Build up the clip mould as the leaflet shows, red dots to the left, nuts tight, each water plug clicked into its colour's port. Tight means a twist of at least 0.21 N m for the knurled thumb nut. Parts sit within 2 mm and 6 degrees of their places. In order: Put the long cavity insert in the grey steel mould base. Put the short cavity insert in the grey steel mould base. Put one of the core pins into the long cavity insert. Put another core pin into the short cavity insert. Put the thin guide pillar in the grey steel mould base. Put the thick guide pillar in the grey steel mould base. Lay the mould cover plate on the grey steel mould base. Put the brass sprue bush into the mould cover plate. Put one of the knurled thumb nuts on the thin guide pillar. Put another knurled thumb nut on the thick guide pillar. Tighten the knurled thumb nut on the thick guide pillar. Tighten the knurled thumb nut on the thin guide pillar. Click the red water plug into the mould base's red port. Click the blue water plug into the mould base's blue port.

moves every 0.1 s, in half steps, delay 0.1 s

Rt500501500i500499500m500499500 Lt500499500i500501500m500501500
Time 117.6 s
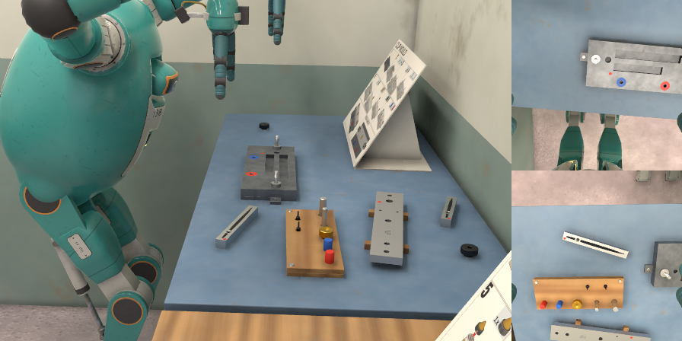C521 R490566529499600500499500600126t500425646i512574647m488574647e425532501 L516560638500600501501501400126t500575645i512426647m488426647e496519707

Rt500509500i500491500m500491500 L500498500t500491500i500509500m500509500
R500496500t500512500i500488500m500488500 Lt500488500i500512500m500512500
Rt500511499i500489499m500489499 L500496500t500489500i500511500m500511500
Rt500508499i500490499m500490499 L500498500t500492500i500511500m500511500
Rt500506500i500489500m500489500 Lt500494500i500511500m500511500
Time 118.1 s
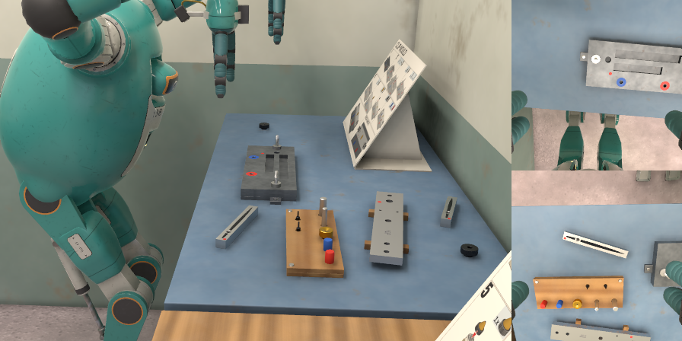C521 R490565529499600500499500600108t500437646i512562647m488562647e425532501 L516559638500600500501500400108t500563646i512438647m488438647e496519707

Rt500506500i500488500m500488500 Lt500494500i500511500m500511500
Rt500506500i500488500m500488500 Lt500494500i500511500m500511500
Rt500507500i500488500m500488500 Lt500493500i500511500m500511500
R495498498501500502500t500508500i500488500m500488500e503506496 L497488499t500492500i500511500m500511500e503506496
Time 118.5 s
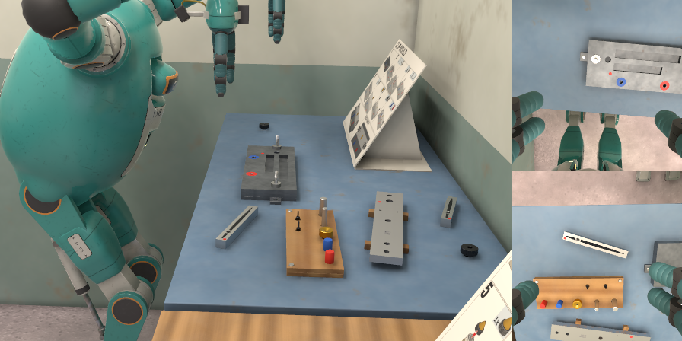C521 R490565529499600500499500600086t500445646i512548647m488548647e425532501 L516559638500600500501500400087t500556646i512451647m488451647e496519707

R490496494501502506500t500509500i500488500m500488500e505500496 L496472500499500498500t500492500i500512500m500512500e504506494
R494484496t500509500i500488500m500488500e504484498 L498464501t500491500i500512500m500512500e500500491
R504470505501500497500t500509500i500488500m500488500e503474501 L501478502t500491500i500512500m500512500e499504489
R511476508500498496500t500509500i500490500m500490500e514496498 L504500500502500504500t500491500i500512500m500512500e504518489
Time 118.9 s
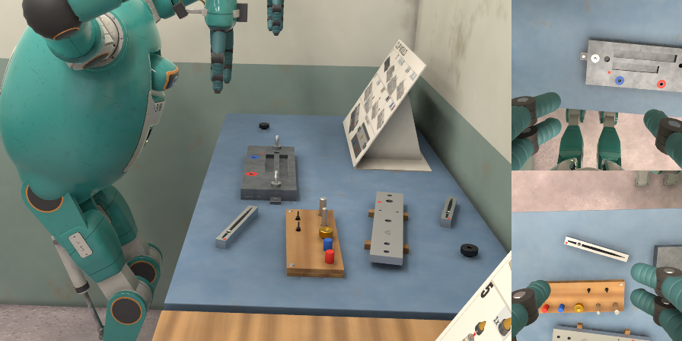C521 R489563529497600500500500600062t500455646i512533647m488533647e426532501 L516554638501600500501500400064t500546646i512465647m488465647e496519706

R509492505t500512500i500495500m500495500 L504510500t500489500i500506500m500506500e505516493
R505504502500498500500t500512500i500496500m500496500 Lt500488500i500505500m500505500e504510498
Rt500512500i500498500m500498500 Lt500487500
R498500501t500506498i500493498m500493498 Lt500496499i500505499m500505499
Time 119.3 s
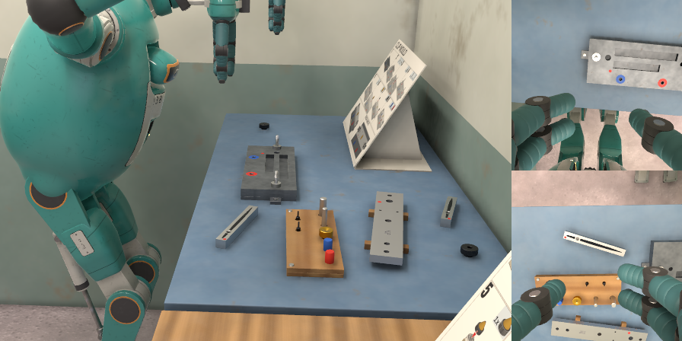C521 R490560529499600500499500600040t500468646i512524647m488524647e428531501 L517555638499600501501501400041t500533646i512475647m488475647e497522704

Rt500515495i500487496m500487496 Lt500489496i500510497m500510497
Rt500504500i500498500m500498500 L501502502500496500500t500497500i500499500m500499500
R502502499t500508499i500497500m500497500 L503508507499478498500i500497501m500497501e493484517
R500504500t500495502i500507502m500507502 L506516517499456498500e485470529
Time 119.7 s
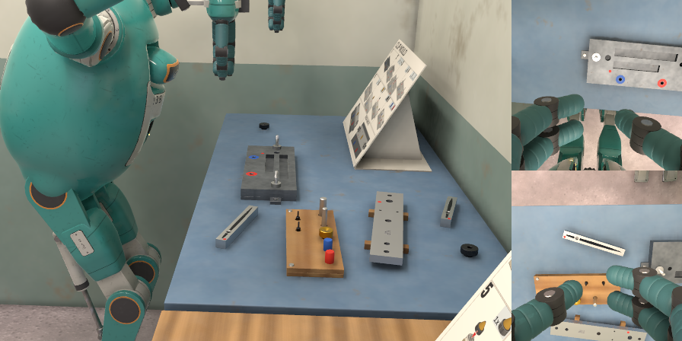C521 R490560530499600500499500600017t500481643i512515644m488515644e428531501 L516554638500600501502501400023t500522644i512482645m488482645e497522705

R498504501t500495502 L506524526500436500500t500501500e483472535
Ri500506501m500506501 L506530530500424500500e487486537
L509536531500418500500e493502537
L509536531498420501500e494504534
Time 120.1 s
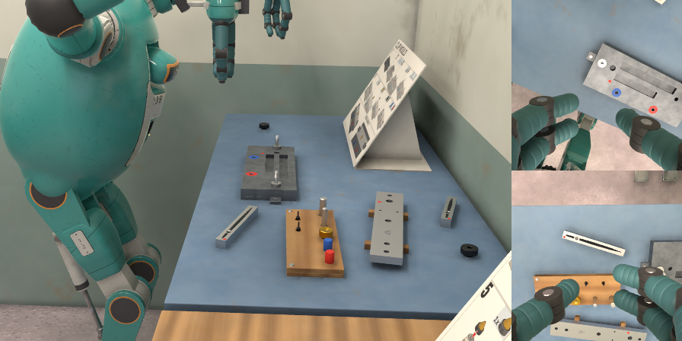C521 R490561530500600500499500600028t500477645i512522646m488522646e427532500 L518559643500600500544500410029t500524645i512478647m488478647e494517711

L508526525497434499500
R500498500 L504516518499454498500
L503512510500476500500
hold
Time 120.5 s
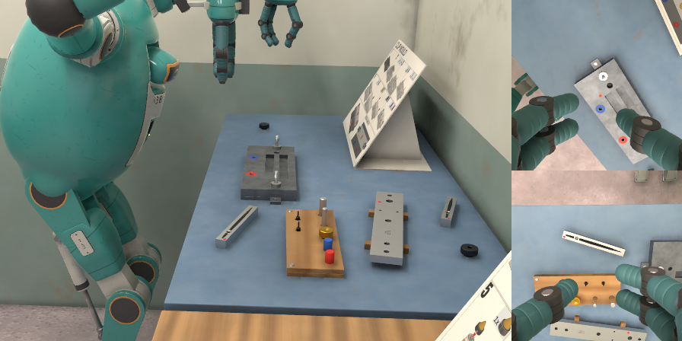C521 R490561530499600500499500600030t500476646i512523646m488523646e427532500 L519565649501600500580499441030t500524645i512478647m488478647e493517717

hold
hold
R500500500
R502504499500498500500
R506516495500492500500
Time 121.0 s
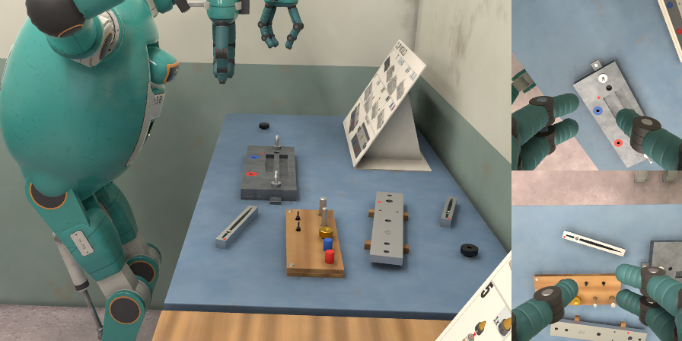C521 R490561530499600500499500600030t500476646i512523646m488523646e427532500 L519566649500600500582499443030t500524645i512478647m488478647e493518718

R511532490500484500500
R514548487500476500500e499520494
R517564485499470498500e501528493
R520576486499462498500e501530493
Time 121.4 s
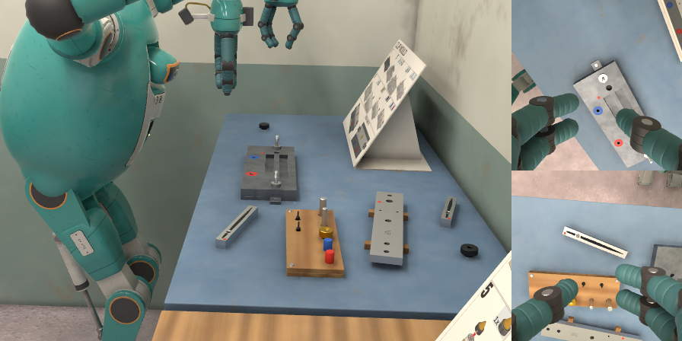C521 R492567528499600500488500599030t500476646i512523646m488523646e427534500 L519566649500600500582499443030t500524645i512478647m488478647e493518718

R517588485497454499500e501534493
R516596488497448499500e501536493
R514602491499444498500e501540493
R512604497500442500500e501540493
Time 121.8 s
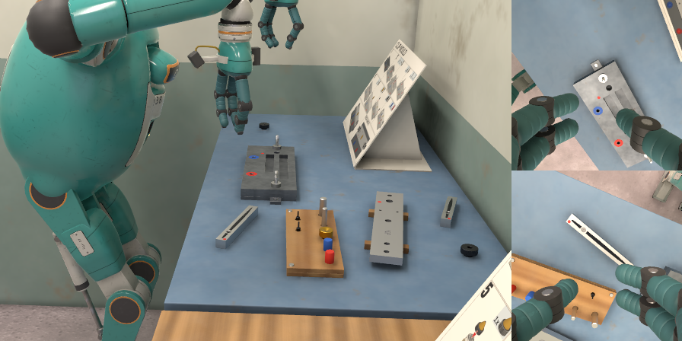C521 R496586525499600499457501590030t500476646i512523646m488523646e428540498 L519566649500600500582499443030t500524645i512478647m488478647e493518718

R508602503500442500500e504542494
R503598507500442500500e504540494
R499586512501446497500e499536498 L500498500
R496576515502450499500e502528499 Le500500500
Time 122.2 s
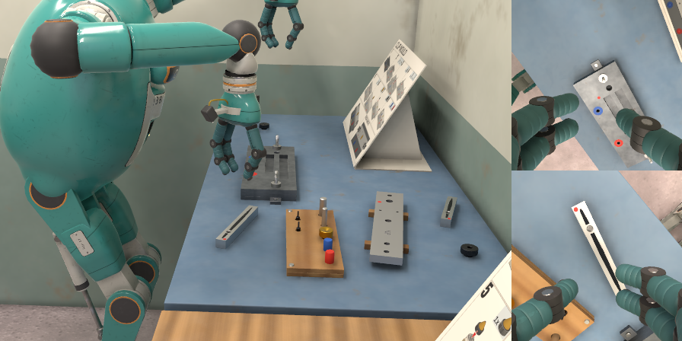C521 R498607524499600499423500564030t500476646i512523646m488523646e429548497 L519566649500600500582499443030t500524645i512478647m488478647e493518718

R496562515502458499500e504522500
R499544512501470497500e503516501
R497532508500482500500e502510499
R498512505500490500500e500506500
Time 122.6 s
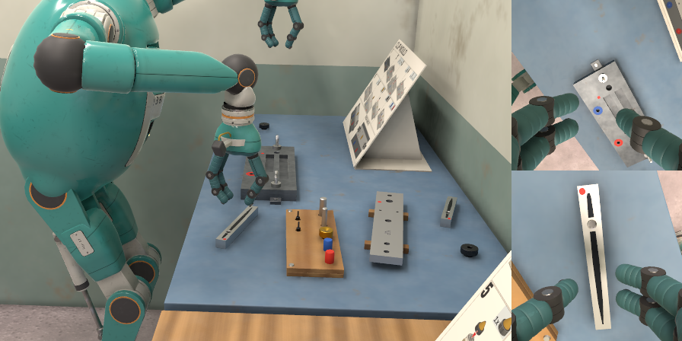C521 R497621527500600500407500538030t500476646i512523646m488523646e429554497 L519566649500600500582500443030t500524645i512478647m488478647e493518718

Re500502500
hold
hold
R502504499
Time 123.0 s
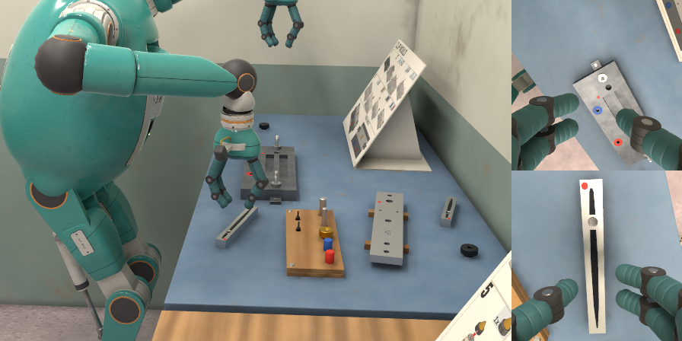C521 R497623528500600500406500534030t500476646i512523646m488523646e430554497 L519566649500600500582499443030t500524645i512478647m488478647e493518718

R501522497500502500500
R501542497
R502548499
R502544499
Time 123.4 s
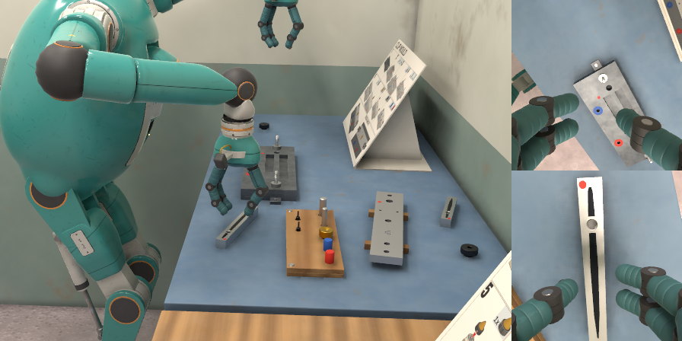C521 R497627527500600500406500535030t500476646i512523646m488523646e430557497 L519566649500600500582499443030t500524645i512478647m488478647e493518718

R502526499
hold
hold
Rt500505499i500497500m500497500
Ri500489500m500489500
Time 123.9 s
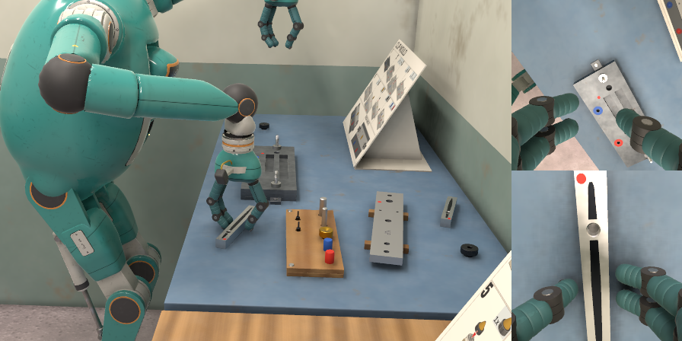C521 R498633527500600500406500535030t500476646i512523646m488523646e430562498 L519566649500600500582499443030t500524645i512478647m488478647e493518718

Rt500505500
Rt500504500i500495500m500495500
R500500500t500501500i500501500m500501500
Rt500510496i500492497m500492497
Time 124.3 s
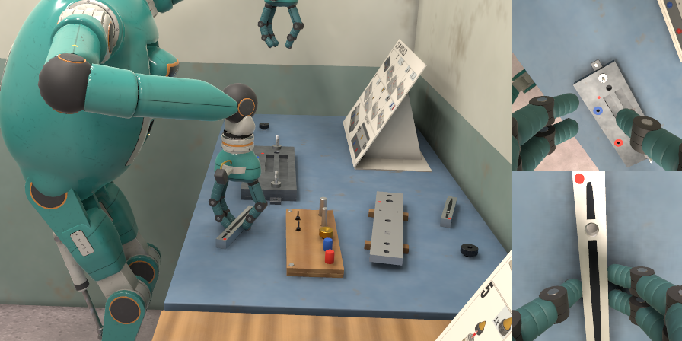C521 R498633527500600500406500535018t500481645i512516647m488515647e430562498 L519566649500600500582499443030t500524645i512478647m488478647e493518718

Rt500519491i500484493m500484493
Rt500525487i500478490m500478490
hold
Rt500525487
Ri500479491m500479491
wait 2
R500474500
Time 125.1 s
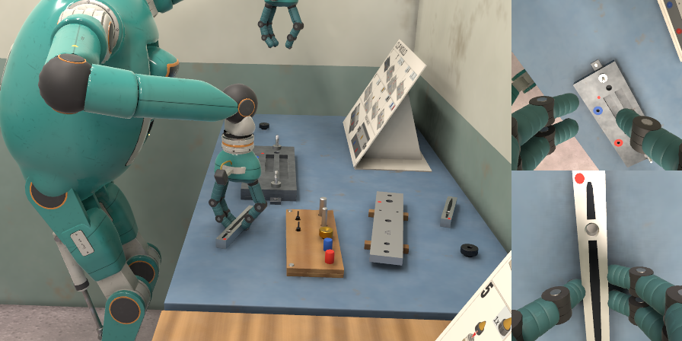C521 R498633527500600500406500535014t500483644i512514646m488514646e430562498 L519566649500600500582499443030t500524645i512478647m488478647e493518718

R501448502500498500500
R508420516499478498500
R512406534500456500500
R520422555500430500500
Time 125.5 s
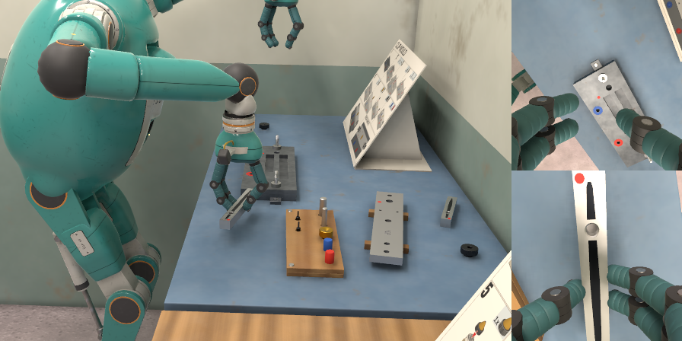C521 R498622530500600500403500524014t500483644i512514646m488514646e431556497 L519566649500600500582499443030t500524645i512478647m488478647e493518718

R524454568500412500500t500524488i500480491m500480491
R526482576500404500500
R526492576502404499500
R524498577502402499500e566554526
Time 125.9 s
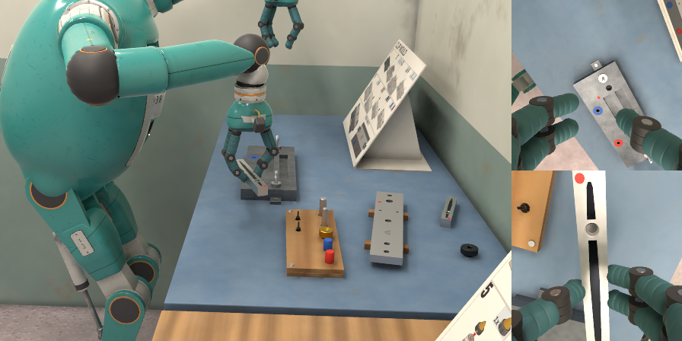C521 R503613544500600500408500461014t500483644i512514646m488514646e441559500 L519566649500600500582500443030t500524645i512478647m488478647e493518718

R524498577501402497500
R524498577499402498500
R525494575499404498500e566508535
R523498575502404499500e565504538
